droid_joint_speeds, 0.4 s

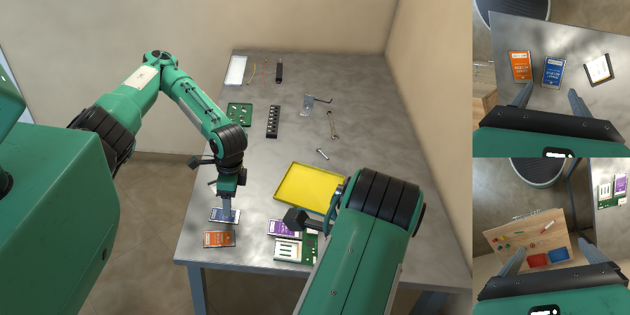R joints 107 13 -88 84 -74 97 -107, 578 29 308, 0 0 -100, 0 100 0, 110. L joints -47 80 33 142 75 -87 50, 312 392 69, 0 -1 -100, -7 100 -1, 72. Torso joints 615. Camera 484 -271 828, -17 73 -66, 98 22 -1

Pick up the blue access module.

[0.00, 0.00, 0.00, 0.00, 0.00, 0.00, 0.00, 0.00, -0.01, 0.08, -0.20, -0.03, -0.13, 0.16, 0.07, 0.37, 0.001]
